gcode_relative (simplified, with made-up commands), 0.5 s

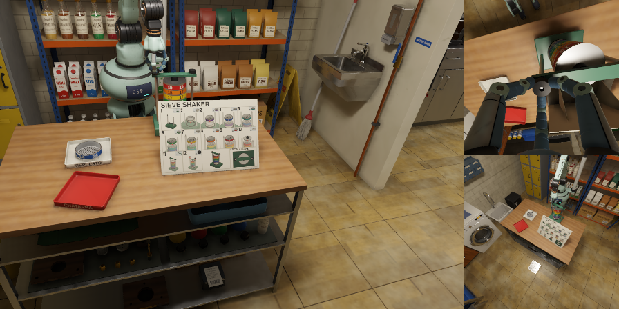R 426 -37 313, -1 0 -100, 85 53 0, 25, tips 0 -20 147, 18 10 146, -18 10 146. Base. Camera 1791 -581 879, -66 49 -57, 55 83 8

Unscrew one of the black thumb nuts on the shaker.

G91 G1 X0.0 Y0.0 Z0.0 A0.5 B-0.3 C63.5 S10.5
M100 (middle) -0.6 -1.3 1.0
